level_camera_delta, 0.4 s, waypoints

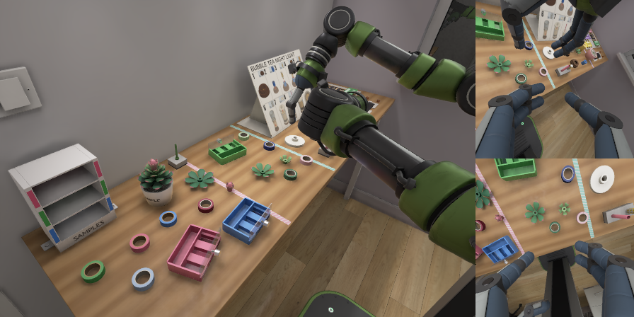R 200 325 683, 0 100 0, 81 0 59, 62, tips 0 -40 145, 12 39 146, -12 39 146. L 254 305 589, 17 66 73, 85 -48 23, 31, tips 0 24 146, 12 -24 147, -12 -24 147. Base. Camera 1354, 2 58 82, 100 -4 0

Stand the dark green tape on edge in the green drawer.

R500607500500500500501t500500500i500500500m500500500 L500606500t500500500i500500500m500500500
